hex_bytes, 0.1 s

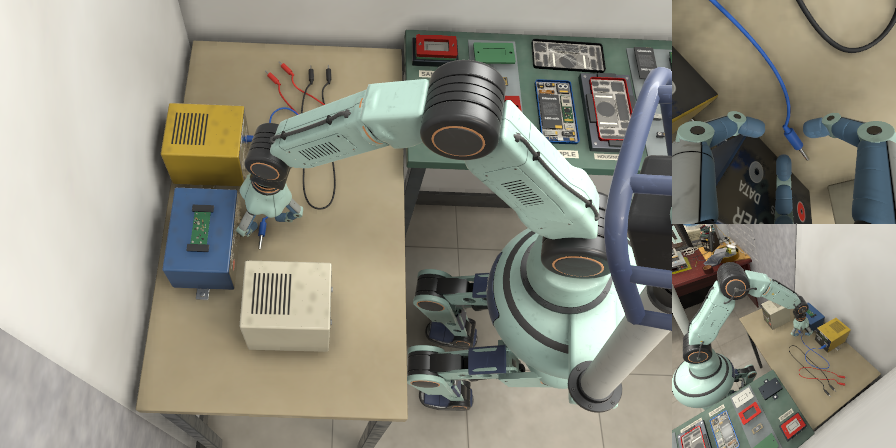R -114 1171 561, -13 99 1, 40 6 -91, 46, tips 0 -31 133, 27 16 132, -27 15 132. Base. Camera 1995, 2 91 42, 100 -3 0

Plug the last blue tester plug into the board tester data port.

800806845800800800AD8800800800800800800800800800800800800
